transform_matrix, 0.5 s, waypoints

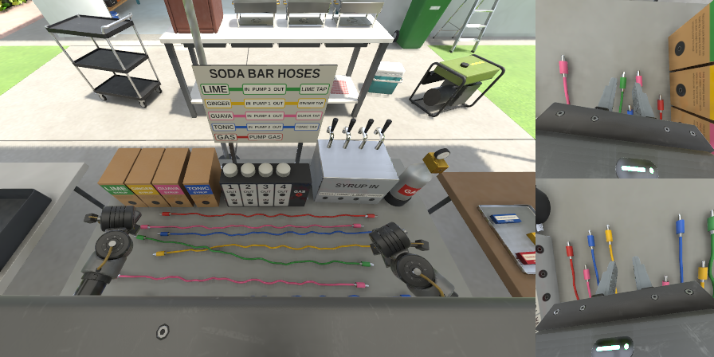R 317 -411 120, 10 -43 -90, -99 -12 -5, 28. L 390 525 115, 15 45 -88, 96 -27 3, 28. Base. Head 0 54. Camera 123 0 823, 58 0 -81, 0 -100 0
right matrix: 0.086 -0.991 0.103 0.317 -0.893 -0.123 -0.433 -0.411 0.442 -0.054 -0.896 0.120; gripper: 0.028
left matrix: 0.224 0.963 0.152 0.390 0.849 -0.270 0.455 0.525 0.479 0.027 -0.878 0.115; gripper: 0.028
base: 0.000 0.000 0.000
head: 0.004 0.948

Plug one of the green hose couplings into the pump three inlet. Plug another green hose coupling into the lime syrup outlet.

right matrix: -0.061 -0.998 -0.030 0.298 -0.910 0.068 -0.408 -0.373 0.409 0.002 -0.912 0.051
left matrix: 0.129 0.989 0.065 0.399 0.901 -0.145 0.409 0.529 0.414 0.006 -0.910 0.051
